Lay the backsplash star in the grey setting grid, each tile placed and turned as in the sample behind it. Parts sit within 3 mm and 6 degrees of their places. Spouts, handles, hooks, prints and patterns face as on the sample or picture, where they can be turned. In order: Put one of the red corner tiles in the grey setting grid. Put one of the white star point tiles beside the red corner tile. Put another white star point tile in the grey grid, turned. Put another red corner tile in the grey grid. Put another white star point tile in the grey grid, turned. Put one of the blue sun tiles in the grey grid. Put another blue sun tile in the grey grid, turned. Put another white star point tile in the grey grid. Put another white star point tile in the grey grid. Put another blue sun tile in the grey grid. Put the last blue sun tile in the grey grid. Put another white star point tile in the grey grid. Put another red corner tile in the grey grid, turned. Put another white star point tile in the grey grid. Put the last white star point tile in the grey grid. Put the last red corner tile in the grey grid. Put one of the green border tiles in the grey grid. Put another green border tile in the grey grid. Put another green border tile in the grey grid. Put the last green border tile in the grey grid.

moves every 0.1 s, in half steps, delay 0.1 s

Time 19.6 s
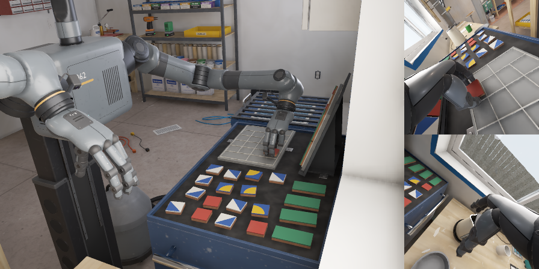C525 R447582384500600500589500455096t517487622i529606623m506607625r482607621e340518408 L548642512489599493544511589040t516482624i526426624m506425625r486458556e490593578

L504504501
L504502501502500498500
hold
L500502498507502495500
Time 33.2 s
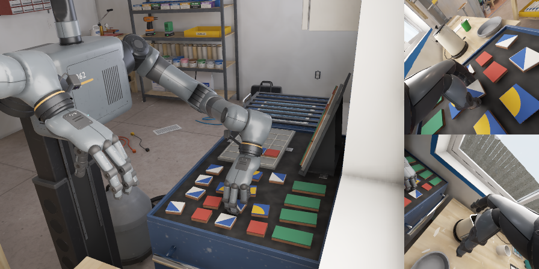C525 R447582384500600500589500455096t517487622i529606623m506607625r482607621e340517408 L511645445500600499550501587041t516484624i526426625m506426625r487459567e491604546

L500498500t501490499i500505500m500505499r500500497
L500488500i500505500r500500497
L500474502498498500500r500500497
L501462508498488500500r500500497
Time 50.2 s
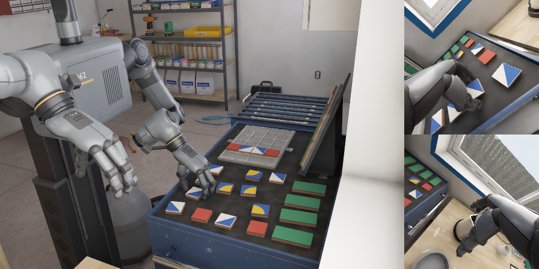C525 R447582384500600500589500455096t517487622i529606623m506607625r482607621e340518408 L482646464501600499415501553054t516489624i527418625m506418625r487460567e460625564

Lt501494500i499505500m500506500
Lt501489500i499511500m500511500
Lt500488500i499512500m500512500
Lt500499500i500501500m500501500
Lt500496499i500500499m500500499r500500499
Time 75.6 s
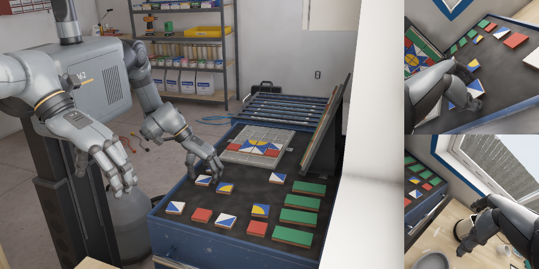C525 R447582385500600500589500455096t517487622i529606623m506607625r482607621e340518408 L489646481501600499407501536054t517489624i527418625m506418625r487460567e443627573

hold
Li500503500m500503500
Lt499493500i499508500m500509500
Lt499490500i499512500m500513500
Lt500490499i499511499m500508499
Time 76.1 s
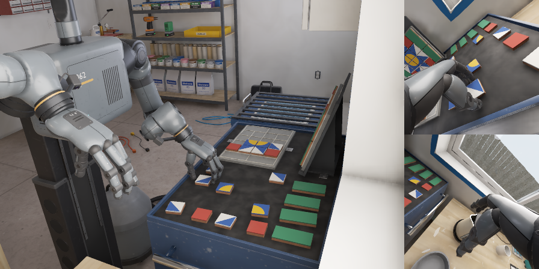C525 R447582385500600500589500455096t517487622i529606623m506607625r482607621e340518408 L489646481501600499407501536046t517486624i526423625m506424625r487460567e443627573

Lt500498499i500503499m500503499
Lt501496499r500500499
Lt501491499i500502500m500503499r500500497
Lt501490499i500504500m500504499
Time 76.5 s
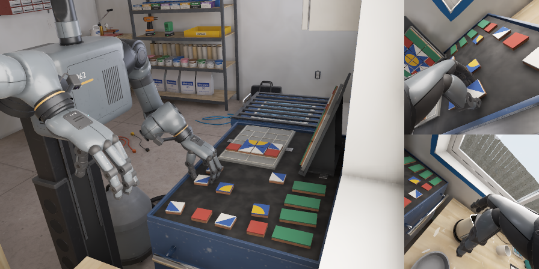C525 R447582384500600500589500455096t517487622i529606623m506607625r482607621e340518408 L489646481501600499407501536041t517485624i526427624m506427625r487460566e443627573

L500498500m500505499r500500497
L500488500t500490499i500506499r500500497
L500476500r500500497
L505464505500500498500r500500497
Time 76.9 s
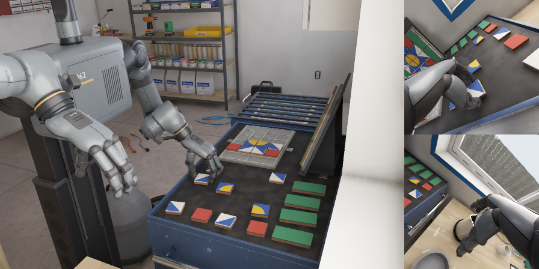C525 R447582384500600500589500455096t517487622i529606623m506607625r482607621e340518408 L489644481501600499407501536040t516484624i526427625m506428625r487460562e443627573

L514456516501502496500
L538460539501504492500i500505499r500500497
L559472560499504490500
L569486571499504490500e502468566
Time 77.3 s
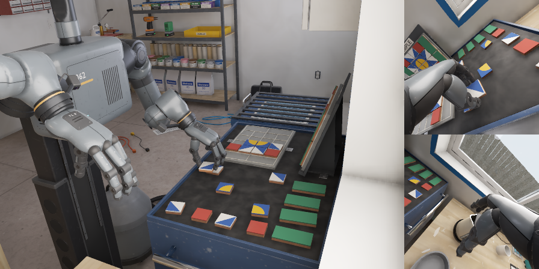C525 R447582384500600500589500455096t517487622i529606623m506607625r482607621e340518408 L495636486506600499408506538040t516484624i526427625m506428625r487460559e446626574

L570494575501504490500t502490499r500499499e494464570
L564498578501504490500e480460570
L557500583499502490500e468456569
L547502588499502490500r500499499
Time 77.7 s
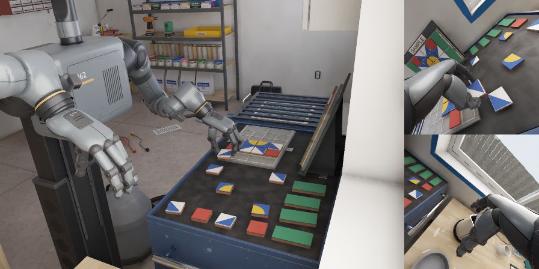C525 R448582385500600500589500455096t517487622i529606623m506607625r482607621e340518408 L510634503512599498409512541040t517484624i526427625m506428625r487459558e444618589

L540504593501504490500
L532504596501504490500
L524506597499504490500
L519506588499502490500
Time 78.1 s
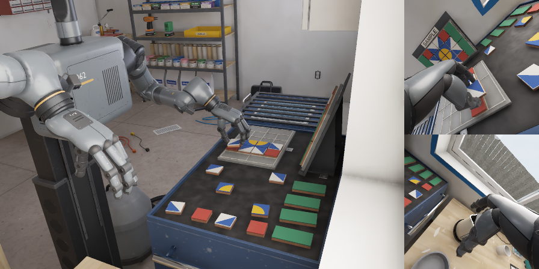C525 R447582385500600500589500455096t517487622i529606623m506607625r482607621e340518408 L518635524519598497412519543040t517484624i526427625m506428625r487458557e432607604

L515508573501502492500
L509510549501502494500
L506512529
L504508514
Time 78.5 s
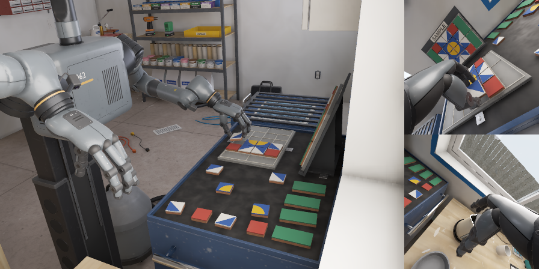C525 R447582385500600500589500455096t517487622i529606623m506607625r482607621e340518408 L521637538524597496414524545040t517484624i526427625m506428625r487458557e421598610

Lt500490499r500499500
hold
hold
L500510500500502498500
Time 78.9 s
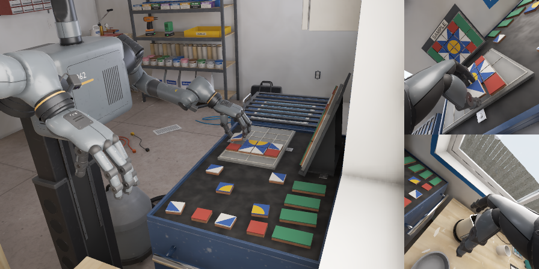C525 R447582385500600500589500455096t517487622i529606623m506607625r482607621e340518408 L522638539525597496414524544040t516484624i526427625m506428625r486457557e420598610

L502520500500506498500
L502520500
L502514500
L498506498
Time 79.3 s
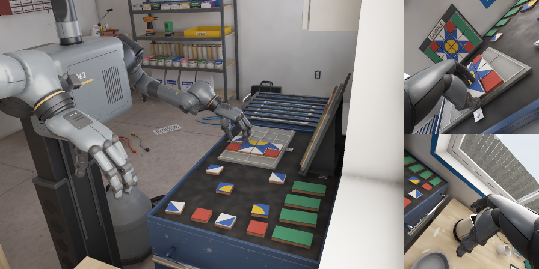C525 R447582385500600500589500455096t517487622i529606623m506607625r482607621e340518408 L522641539525597495415524547040t516484624i526427625m506428625r486457557e420598609

L496502499
L496502499
L496502501498500500500
hold
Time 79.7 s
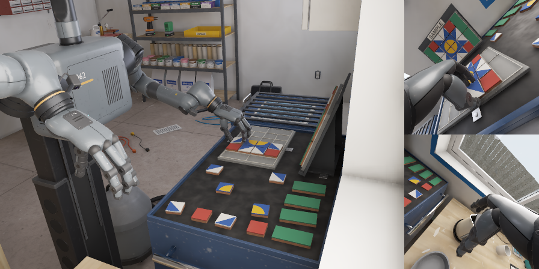C525 R447582384500600500589500455096t517487622i529606623m506607625r482607621e340518408 L521642539525597495415525547040t516484624i526427625m506428625r486457557e419599609

L500502502498500500500
hold
hold
hold
Lt501493499i500504499m500504499
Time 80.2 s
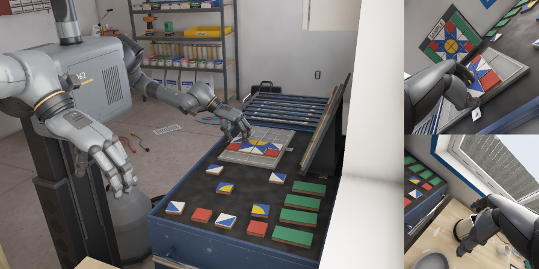C525 R447582384500600500589500455096t517487622i529606623m506607625r482607621e340518408 L521642539525597494415525546040t516484624i526427625m506427625r486457557e418598609

Lt500498500i500501500m500501500
Lt500501500i500499500m500499500
Lt500501500i500499500m500499500
Lt500502500i500498500m500498500
Lt500503500i500498500m500498500
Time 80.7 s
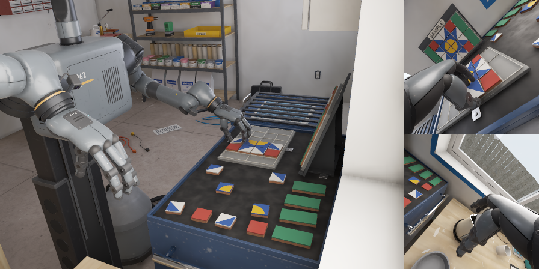C525 R447582385500600500589500455096t517487622i529606623m506607625r482607621e340518408 L521642539525597494415525546042t516485624i526426625m506426625r486457557e418598609

Lt500506500i501494500m500493500r500501501
Lt500507500i501493500m500493500r500501505
Lt501504500m500495499r500503507
Lt501500500i500498500r500502507
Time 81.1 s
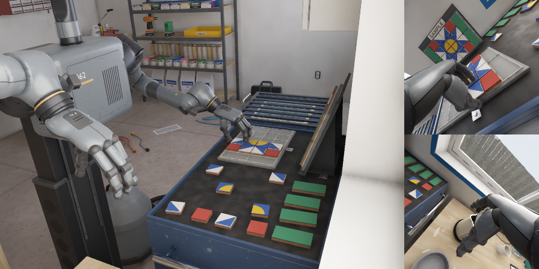C525 R447582385500600500589500455096t517487622i529606623m506607625r482607621e340518408 L521642539525597494415525546053t516490624i527420625m506420625r487458558e418598609

L500498500t500498500r500501505
L500490500r500500503
L499482496t500498500
L497474476501500504500r500500501e525494506
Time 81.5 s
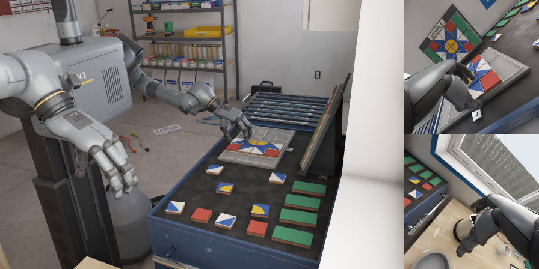C525 R447582385500600500589500455096t517487622i529606623m506607625r482607621e340518408 L521641539525597494415525546055t517490624i527418625m506418624r487460566e419598609

L495468452501500508500
L493478424501498510500
L488492403502498512500
L475498397504498514500
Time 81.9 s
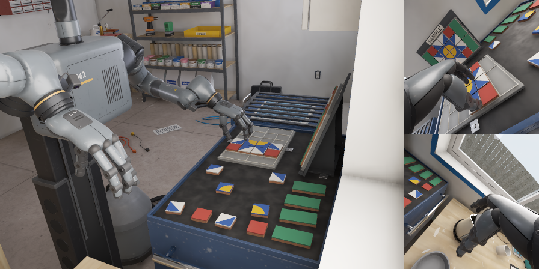C525 R447582385500600500589500455096t517487622i529606623m506607625r482607621e340517408 L520636529521598495414521546054t517489624i527418625m506418624r487460566e428601608

L461500403504498514500
L443504413502498514500
L430506423500498514500
L432508439502500514500
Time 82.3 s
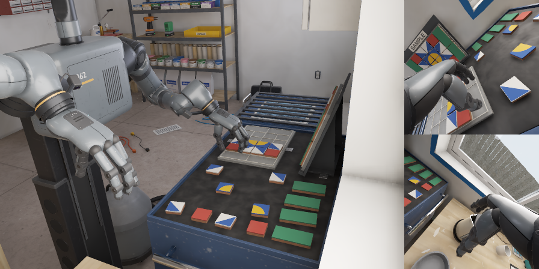C525 R448582384500600500589500455096t517487622i529606623m506607625r482607621e340517408 L511636508510599498411510545054t517488624i527418625m506418624r487460567e442612597

L442512452502500512500
L463516469501500508500
L481518483
hold
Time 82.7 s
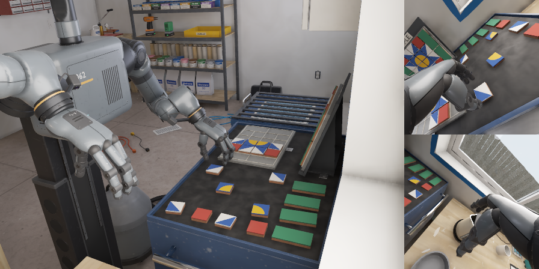C525 R447582384500600500589500455096t517487622i529606623m506607625r482607621e340517408 L499639497503600499410503544054t517488624i527418625m506418624r487460567e444618589

L498502500498500502500
hold
L500500500500500500500
hold
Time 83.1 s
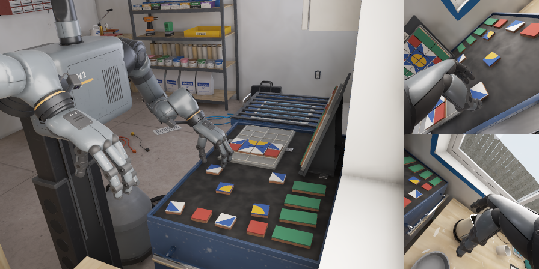C525 R447582385500600500589500455096t517487622i529606623m506607625r482607621e340517408 L498640496501600499410502545054t517488624i527418625m506418624r487460567e444619589

L500502500
L500514500
L500526502
L500526502
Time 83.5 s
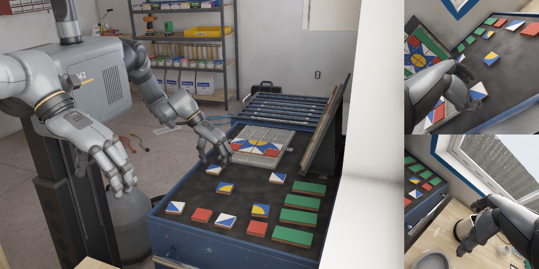C525 R447582384500600500589500455096t517487622i529606623m506607625r482607621e340517408 L498641496502600499411502545054t517488624i527418625m506418624r487460567e443619589

L500520500
hold
hold
L500500500
